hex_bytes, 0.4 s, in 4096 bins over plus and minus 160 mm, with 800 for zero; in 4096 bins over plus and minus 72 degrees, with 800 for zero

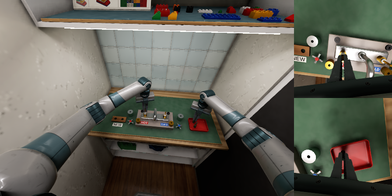R 384 754 525, 0 100 0, 88 0 -48, 6. L -16 688 565, 0 100 1, 98 0 19, 6. Base. Camera 820, 0 70 71, 100 0 0

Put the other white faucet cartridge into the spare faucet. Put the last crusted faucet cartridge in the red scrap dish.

7FE8088087FF7FD800C747F68017FA8037FE7FCFF6800800800
